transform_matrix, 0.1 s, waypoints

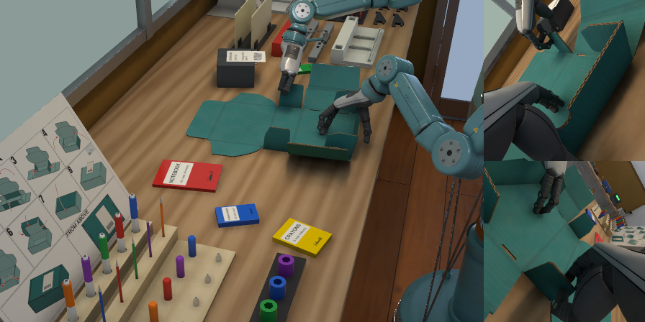R 622 -137 41, 19 0 -98, 4 100 0, 0, tips 18 38 106, 19 51 108, 6 44 66. L 445 12 18, 1 11 -99, -95 31 3, 96, tips 16 8 123, 22 -106 124, 4 -107 125. Base. Camera 471 1474 879, 14 -82 -55, -99 -17 1
right matrix: -0.981 0.038 0.189 0.622 0.038 0.999 -0.003 -0.137 -0.189 0.004 -0.982 0.041; gripper: 0.000; thumb: 0.018 0.038 0.106; index: 0.019 0.051 0.108; middle: 0.006 0.044 0.066
left matrix: -0.313 -0.950 0.007 0.445 -0.943 0.312 0.113 0.012 -0.110 0.029 -0.994 0.018; gripper: 0.096; thumb: 0.016 0.008 0.123; index: 0.022 -0.106 0.124; middle: 0.004 -0.107 0.125
base: 0.000 0.000 0.000

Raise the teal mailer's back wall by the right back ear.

right matrix: -0.982 0.041 0.187 0.620 0.040 0.999 -0.008 -0.139 -0.187 0.000 -0.982 0.045; thumb: 0.020 0.053 0.096; index: 0.023 0.035 0.096; middle: 0.006 0.044 0.064
left matrix: -0.323 -0.944 -0.071 0.440 -0.940 0.312 0.136 0.015 -0.106 0.111 -0.988 0.000; thumb: 0.015 0.007 0.124; middle: 0.007 -0.104 0.128
